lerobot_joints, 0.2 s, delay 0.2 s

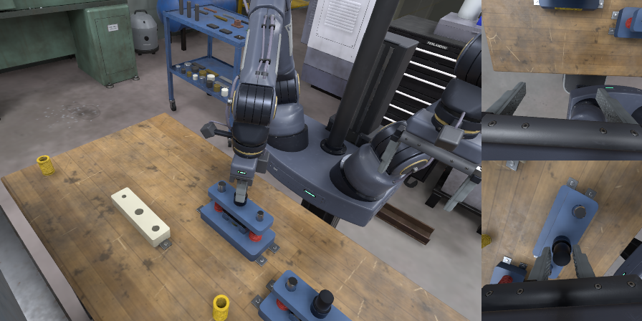R joints -40 38 -9 90 -13 64 96, 436 11 143, 0 0 -100, -83 -56 0, 33. L joints -22 -14 -12 105 -23 92 10, 293 289 290, 0 0 -100, 0 -100 0, 110. Torso joints 535. Base. Camera 806 317 636, -58 -50 -64, -71 70 9
{"right_j1.pos": -40.2, "right_j2.pos": 37.7, "right_j3.pos": -8.8, "right_j4.pos": 90.2, "right_j5.pos": -12.9, "right_j6.pos": 64.0, "right_j7.pos": 95.6, "right_grip.pos": 30, "left_j1.pos": -21.6, "left_j2.pos": -13.8, "left_j3.pos": -12.0, "left_j4.pos": 105.2, "left_j5.pos": -22.6, "left_j6.pos": 91.9, "left_j7.pos": 10.0, "left_grip.pos": 100, "t1.pos": 535.0, "forward.pos": 0.0, "left.pos": 0.0, "turn_left.pos": 0.0}

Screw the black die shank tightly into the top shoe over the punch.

{"right_j1.pos": -32.1, "right_j2.pos": 37.4, "right_j3.pos": 2.9, "right_j4.pos": 90.2, "right_j5.pos": -20.2, "right_j6.pos": 65.6, "right_j7.pos": 49.6, "right_grip.pos": 30, "left_j1.pos": -21.6, "left_j2.pos": -13.8, "left_j3.pos": -12.0, "left_j4.pos": 105.2, "left_j5.pos": -22.6, "left_j6.pos": 91.9, "left_j7.pos": 10.0, "left_grip.pos": 100, "t1.pos": 535.0, "forward.pos": 0.0, "left.pos": 0.0, "turn_left.pos": 0.0}
